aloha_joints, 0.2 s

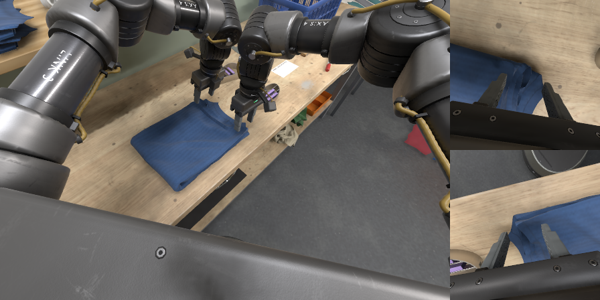R joints 101 -7 -111 71 -69 23 114, 537 34 210, -8 6 -99, -83 55 10, 56. L joints 104 4 -127 66 -74 17 25, 640 202 210, 6 27 -96, 83 -55 -10, 62. Torso joints 748. Base. Head 12 57. Camera 119 15 683, 53 11 -84, 20 -98 0
[1.819, 0.074, -2.225, 1.145, -1.297, 0.293, 0.429, 0.56, 1.771, -0.127, -1.942, 1.236, -1.212, 0.409, 1.983, 0.51, 0.748, 0.000, 0.000, 0.000, 0.202, 1.000]

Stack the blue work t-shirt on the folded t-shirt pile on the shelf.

[1.819, 0.074, -2.225, 1.146, -1.297, 0.292, 0.429, 0.56, 1.771, -0.129, -1.943, 1.232, -1.214, 0.414, 1.979, 0.51, 0.748, 0.000, 0.000, -0.001, 0.200, 1.000]
